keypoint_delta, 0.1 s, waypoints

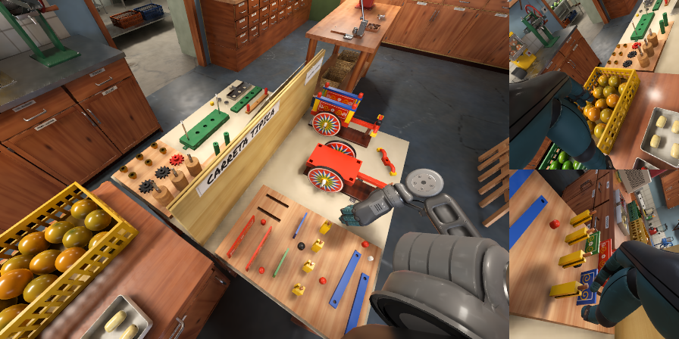R 301 595 238, -30 90 32, -78 -3 -62, 12, tips 15 27 124, 16 66 125, 7 44 74, -10 41 66. L -463 262 -193, 0 100 0, 33 0 -94, 96, tips 15 12 123, 21 -106 124, 4 -106 125, -13 -107 122. Base. Head -48 55. Camera 1603, 0 81 58, 100 0 0

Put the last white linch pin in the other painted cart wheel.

R514516482552521451545522463t500500500i500500500m500500499r500500500 L500501500501499500500499500 B500500500 E503501
